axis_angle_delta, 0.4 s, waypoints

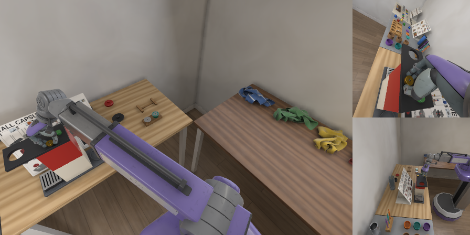R 626 357 305, 0 0 -100, 36 93 0, 23, tips 15 27 122, 24 65 123, 6 65 123, -9 32 78, -18 32 70. Base. Camera 22 129 894, 55 -36 -75, -55 -84 0

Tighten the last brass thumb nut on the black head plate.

position: -0.1 0.0 0.0; rotation: 0.00 0.01 -1.00 40.4; gripper: 0.5; thumb: 0.1 1.4 -0.4; index: -0.1 -0.4 -0.1; middle: 0.0 -0.4 -0.2; ring: 0.1 -0.1 -0.4; little: 0.2 -0.1 -0.5
base: 0.0 0.0 0.0
